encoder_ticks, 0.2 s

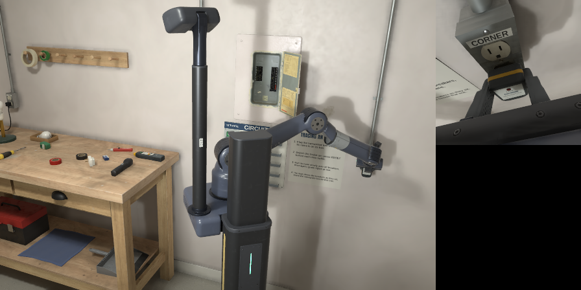R joints 96 74 41 63 52 -95, 140 -738 97, 66 -48 -58, -59 -81 0, 45. Torso joints 588. Base. Camera -1291 439 806, 91 -26 -34, -27 -96 2
3137,2889,2510,2766,2639,962,45,588,0,0,2048

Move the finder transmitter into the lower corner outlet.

3122,2905,2480,2768,2631,977,36,587,0,0,2048
